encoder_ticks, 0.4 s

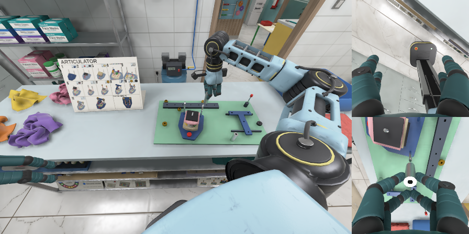R joints 73 81 -63 104 -95 106 -129, 414 -440 191, -7 -12 -99, 87 -49 0, 14, tips 19 -15 130, 19 15 130, -19 6 127, -19 -6 127. L joints 125 65 -100 128 -65 98 -27, 350 216 275, 0 0 -100, 0 -100 0, 112, tips 19 66 131, 19 -66 131, -19 -66 131, -19 66 131. Torso joints 738. Base. Head -33 50. Camera 117 -43 574, 54 -35 -76, -55 -84 0
2876,2968,1327,3234,964,3254,581,14,19,-15,130,19,15,130,-19,6,127,-19,-6,127,3466,2787,907,3501,1303,3162,1743,112,19,66,131,19,-66,131,-19,-66,131,-19,66,131,738,0,0,2048,1670,2614

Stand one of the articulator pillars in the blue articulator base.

2856,2952,1315,3232,954,3230,595,0,19,-5,127,19,0,124,-19,0,125,-19,-1,125,3466,2787,907,3501,1303,3162,1743,112,19,66,131,19,-66,131,-19,-66,131,-19,66,131,738,0,0,2048,1670,2614
